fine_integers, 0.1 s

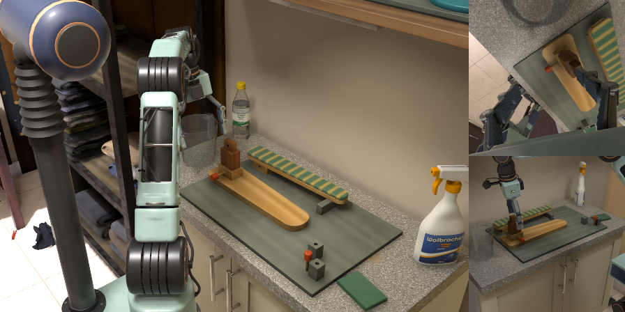R 428 396 171, 9 -19 -98, 95 -27 14, 112. Base. Camera -314 -647 865, 54 66 -51, 77 -64 -1
42763,39643,17095,23560,17538,-635,11158,0,0,0

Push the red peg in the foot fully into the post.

45078,39938,16795,22353,18710,-1810,11159,5,1,0
